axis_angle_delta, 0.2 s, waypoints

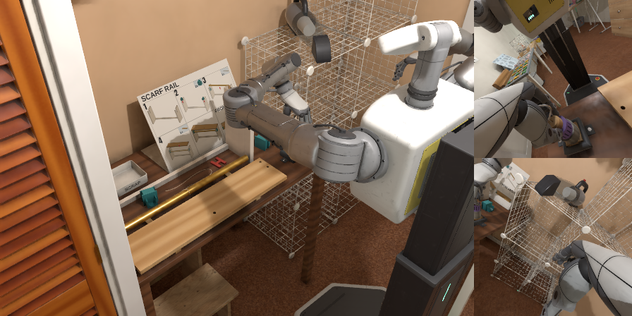R 355 -512 240, 0 0 -100, 100 0 0, 104, tips 9 -10 133, 25 112 135, 7 113 135, -11 113 131. L 534 -96 121, 0 0 -100, 98 22 0, 23, tips 15 -31 135, 25 -69 136, 7 -69 136, -11 -69 131. Base. Camera -406 933 1107, 61 -49 -63, -63 -77 -1

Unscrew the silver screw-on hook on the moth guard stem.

right position: 0.0 0.0 0.0; rotation: -0.71 -0.71 0.04 0.1
left position: 0.0 0.0 0.0; rotation: 0.01 0.01 1.00 2.5; gripper: 0.6; thumb: 0.1 -1.2 -0.4; index: 0.0 0.9 -0.3; middle: -0.1 0.4 -0.2; ring: 0.0 0.5 0.0
base: 0.0 0.0 0.0
